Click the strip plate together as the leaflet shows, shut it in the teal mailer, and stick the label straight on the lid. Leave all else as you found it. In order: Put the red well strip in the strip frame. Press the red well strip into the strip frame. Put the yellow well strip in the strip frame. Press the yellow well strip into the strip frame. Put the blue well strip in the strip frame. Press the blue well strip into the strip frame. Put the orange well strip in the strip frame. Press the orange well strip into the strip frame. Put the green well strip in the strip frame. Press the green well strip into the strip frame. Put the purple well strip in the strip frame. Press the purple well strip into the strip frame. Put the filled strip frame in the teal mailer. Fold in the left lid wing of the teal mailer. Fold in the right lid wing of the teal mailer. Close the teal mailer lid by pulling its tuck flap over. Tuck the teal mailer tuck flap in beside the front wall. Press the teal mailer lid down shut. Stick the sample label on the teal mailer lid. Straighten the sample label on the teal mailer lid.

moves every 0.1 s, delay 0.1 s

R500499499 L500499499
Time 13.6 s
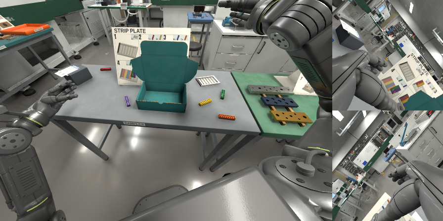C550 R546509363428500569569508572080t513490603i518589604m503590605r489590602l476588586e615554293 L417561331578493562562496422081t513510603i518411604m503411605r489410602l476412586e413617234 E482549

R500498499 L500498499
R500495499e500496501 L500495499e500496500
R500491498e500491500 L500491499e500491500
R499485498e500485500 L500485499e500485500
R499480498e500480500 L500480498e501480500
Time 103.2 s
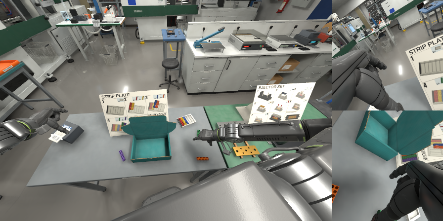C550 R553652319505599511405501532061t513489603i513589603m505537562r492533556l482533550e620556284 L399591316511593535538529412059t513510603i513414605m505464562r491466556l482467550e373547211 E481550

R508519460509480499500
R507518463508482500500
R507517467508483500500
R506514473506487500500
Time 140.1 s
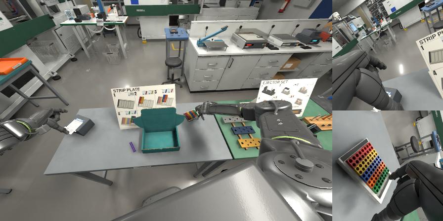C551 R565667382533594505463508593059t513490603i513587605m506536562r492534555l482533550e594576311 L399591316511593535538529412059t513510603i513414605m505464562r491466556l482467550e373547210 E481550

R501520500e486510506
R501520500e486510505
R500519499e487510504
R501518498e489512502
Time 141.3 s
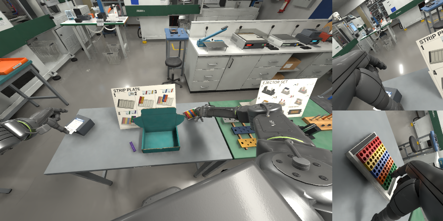C551 R565672383532595506464506593061t513489603i514591603m506536562r492534555l482533550e591579312 L399591316511593535538528412059t513510603i513414605m505464562r491466556l482467550e373547210 E481550

Ri498500500
Ri496503499
Ri496504498
hold
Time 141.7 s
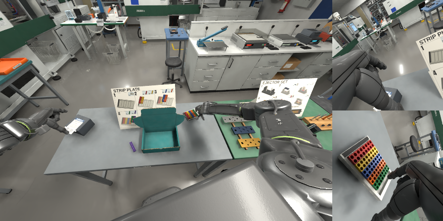C550 R565667383533594505464508593059t513490603i515586605m506536562r492534555l482533550e594576312 L399591316511593535538529412059t513510603i513414605m505464562r491466556l482467550e373547211 E481550

Ri499502499
hold
hold
R503488491500499500500
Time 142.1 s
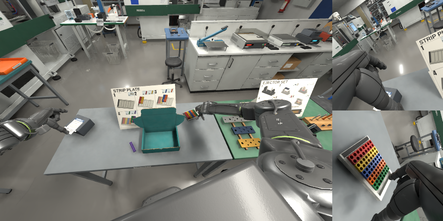C551 R565667382533594504464508593059t513490603i513586605m506536562r492534555l482533550e594576311 L399591316511593535538529412059t513510603i513414605m505464562r491466556l482467550e373547210 E481550

R506476484
R509460474
R512449466500499500500
R514442460500498500500
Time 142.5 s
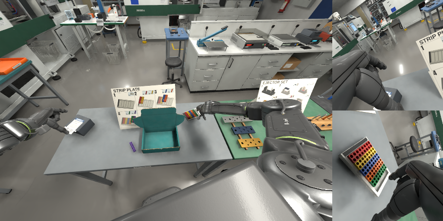C551 R566661379533594505463508593059t513490603i513586605m506536562r492534555l482533550e599572309 L399591316511593535538529412059t513510603i513414605m505464562r491466556l482467550e373547210 E481550

R514439457
R512440456500498501500
R508442457500498501500
R500448458
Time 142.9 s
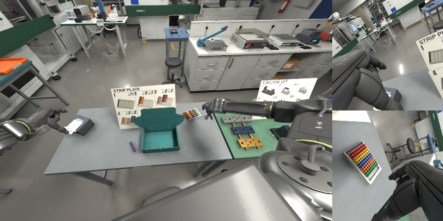C550 R570643367533594506461507592059t513490603i513586605m506536562r492534555l482533550e611561298 L399591316511593535538529412059t513510603i513414605m505464562r491466556l482467550e373547210 E481550

R491455459500498500500
R479464460500498500500
R468473460500498500500
R455482462500498500500
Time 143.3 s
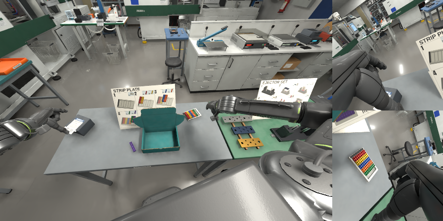C550 R569629355532594507460507591059t513490603i513586605m506536562r492534555l482533550e618554288 L399591316511593535538529412059t513510603i513414605m505464562r491466556l482467550e373547211 E481550

R445489463500498500500
R438495464500498501500e480514534
R436498466
R441500472501498501500
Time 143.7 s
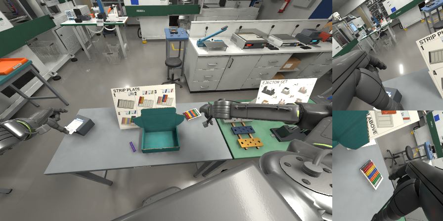C550 R554625344532595508458506590059t513490603i513586605m506536562r492534555l482533550e616556292 L399591316511593535538529412059t513510603i513414605m505464562r491466556l482467550e373547211 E481550

R449502479
R454504483e465512540
R454504484500499501500e453489550
R451503481500498501500e436462561
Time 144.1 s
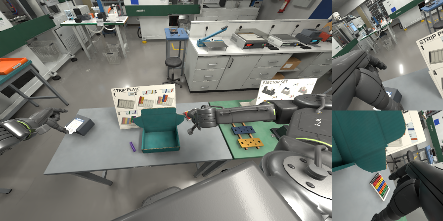C550 R537625337531595510456505590059t513490603i513586605m506536562r492534555l482533550e607562304 L399591316511593535538529412059t513510603i513414605m505464562r491466556l482467550e373547211 E481550

R450501480e417444564 Le501498501
R448499475501498499500e396434559
R446497469e379434546
R444494462501499498500e369439529
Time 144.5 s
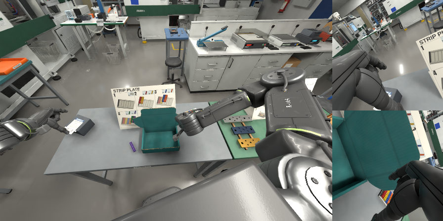C551 R520626331529595510454504589059t513490603i513586605m506536562r492534555l482533550e584550323 L399591316511593535538529412059t513510603i513414605m505464562r491466556l482467550e373547210 E481550

R444493457501499499500e370449510
R442494456e380463495
R439496458501499500500e393477485
R436498461500498500500e405486477
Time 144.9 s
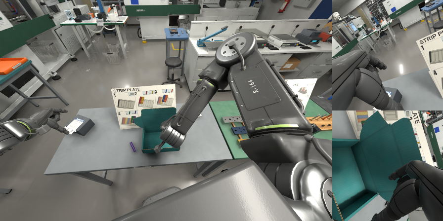C551 R503625319530595512453504588059t513490603i513586605m506536562r492534555l482533550e546533329 L399591316511593535538529412059t513510603i513414605m505464562r491466556l482467550e374547210 E481550

R434499462e417494473
R434500463500498501500e427500471
R434500464500498501500e435505468
R436502467e444509470
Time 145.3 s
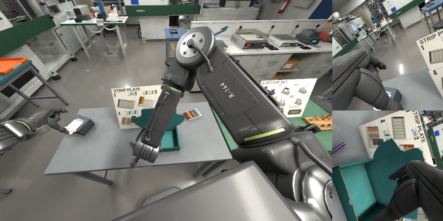C550 R483624308530594513452503588059t513490603i513586605m506536562r492534555l482533550e519530322 L399591316511593535538529412059t513510603i513414605m505464562r491466556l482467550e374547211 E481550

R439506472500497501500e453515473
R445512481e463522479
R451520491501497502500e472530485
R459529504e484539494
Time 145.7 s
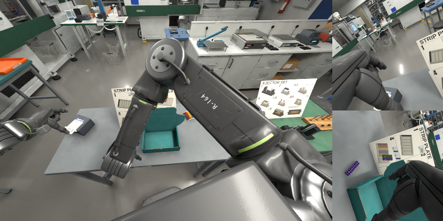C550 R464626300530594514450503587059t513490603i513586605m506536562r492534555l482533550e503534314 L400591316511593535538529412059t513510603i513414605m505464562r491466556l482467550e374547211 E481550

R467537515501498502500e493551501
R474545526501498501500e504558507
R480551535501498501500e513566510
R485556541501497501500e520573509
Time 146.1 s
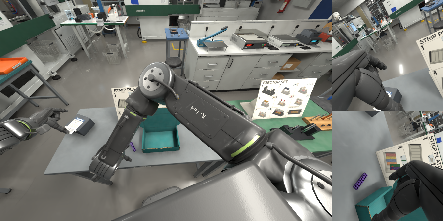C550 R451636302529595515449502586059t513490603i513586605m506536562r492534555l482533550e499547312 L400591316511593535538529412059t513510603i513414605m505464562r491466556l482467550e374547211 E481550

R488559545e522575504
R491556542502498501500e522570498
R493549537502498501500e519562493
R497536527e516544493
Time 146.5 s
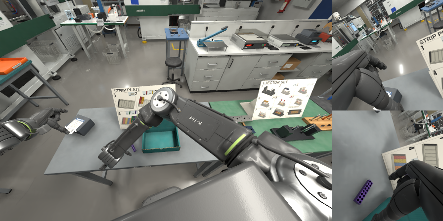C550 R445653314528595515447502585059t513490603i513586605m506536562r492534555l482533550e504568314 L400591316511593535538529412059t513510603i513414605m505464562r491466556l482467550e374547211 E481550

hold
hold
hold
R503501502
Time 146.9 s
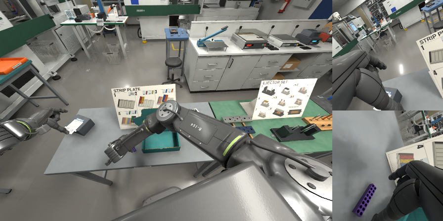C550 R444661321528595517446501584059t513490603i513586605m506536562r492534555l482533550e507579312 L400591316511593535538529412059t513510603i513414605m505464562r491466556l482467550e374547211 E481550

hold
hold
R502509502e503512496
R502521504e506525490
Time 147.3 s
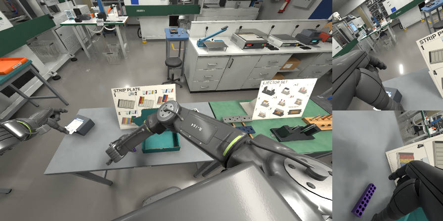C550 R444662321527595517446501584059t513490603i513586605m506536562r492534555l482533550e508579312 L400591316511593535538529412059t513510603i513414605m505464562r491466556l482467550e374547211 E481550

R503529505500499501500e508533486
R504532505e509534484
R506529505501499501500e509531484
R507525504e509528485
